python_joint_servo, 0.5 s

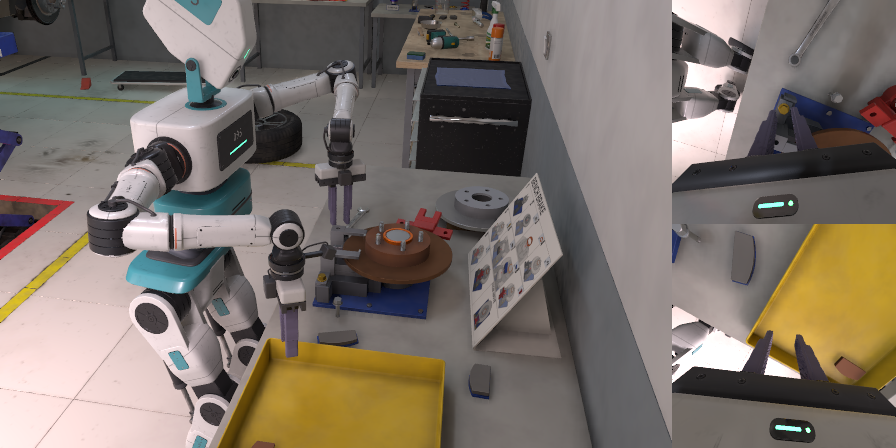R joints 109 73 -112 104 -87 85 -1, 425 -407 101, 0 -2 -100, 51 -86 1, 41. L joints 106 37 -107 118 -82 78 -156, 378 129 108, 0 0 -100, 81 58 0, 27. Torso joints 356. Base. Camera 797 -1351 909, -25 85 -47, 96 28 0
right.servo_j([1.896, 1.274, -1.959, 1.809, -1.511, 1.484, -0.021])
right.gripper.move(0.041)
left.servo_j([1.851, 0.649, -1.863, 2.066, -1.425, 1.361, -2.726])
left.gripper.move(0.027)
torso.move(0.356)
base.move(0.000, 0.000, 0.000)

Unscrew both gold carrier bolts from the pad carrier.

right.servo_j([1.892, 0.985, -1.945, 2.002, -1.451, 1.402, 1.196])
right.gripper.move(0.036)
left.servo_j([1.852, 0.650, -1.862, 2.066, -1.424, 1.362, -2.726])
